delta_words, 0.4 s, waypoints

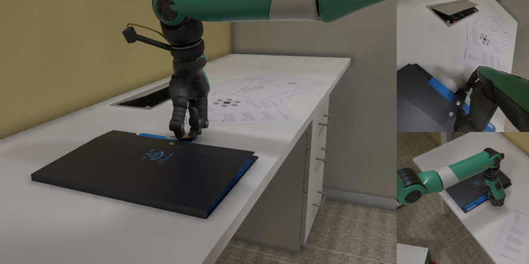R -30 272 772, -6 93 -36, 33 36 87, 33, tips 23 21 138, 24 95 139, 8 54 93. Camera 1042, -1 32 95, 100 3 0

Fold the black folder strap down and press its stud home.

R left 4 down 4 near 9 tipaway 8 tipright 3 open 1t500501500i500500500m500500500
